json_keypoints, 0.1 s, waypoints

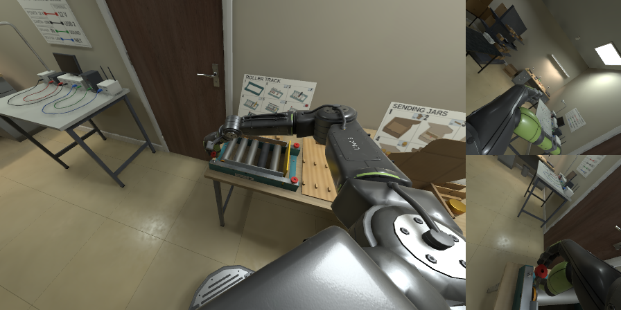R 578 -168 102, 1 0 -100, 90 43 1, 22, tips 14 27 125, 24 64 125, 6 65 126, -10 43 56, -22 42 51. L 383 343 621, 99 -15 3, -14 -99 -2, 96, tips 15 12 123, 21 -106 124, 4 -106 125, -13 -107 122, -28 -104 102. Base. Head -26 47. Camera 95 -33 624, 61 -30 -73, -43 -90 0
{"right": {"points": [577.6, -167.8, 221.5, 559.5, -176.9, 101.4, 597.4, -158.8, 101.6], "thumb": [14.2, 27.1, 124.5], "index": [24.1, 63.7, 125.2], "middle": [6.3, 64.7, 125.5], "ring": [-9.9, 42.6, 55.9], "little": [-22.1, 42.1, 50.7]}, "left": {"points": [264.1, 359.9, 617.8, 374.4, 285.2, 620.0, 391.2, 399.9, 622.2], "thumb": [15.0, 12.0, 123.1], "index": [21.1, -105.8, 124.2], "middle": [4.0, -106.3, 125.3], "ring": [-12.5, -106.9, 121.6], "little": [-28.2, -104.4, 102.2]}, "base": [0.0, 0.0, 0.000], "head": [-0.449, 0.819]}

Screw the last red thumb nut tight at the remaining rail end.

{"right": {"points": [579.7, -162.3, 219.7, 568.3, -168.2, 99.6, 592.8, -156.4, 99.8], "thumb": [14.2, 38.2, 121.5], "index": [22.6, 59.0, 123.9], "middle": [6.3, 56.7, 122.5], "ring": [-10.0, 42.1, 56.2], "little": [-21.5, 41.3, 51.4]}, "left": {"points": [263.5, 358.7, 618.1, 373.8, 283.8, 620.4, 390.6, 398.6, 622.8], "thumb": [15.0, 11.9, 123.1], "index": [21.1, -105.6, 124.2], "middle": [4.0, -106.2, 125.3], "ring": [-12.6, -106.9, 121.5]}, "base": [-0.1, -0.2, 0.000]}
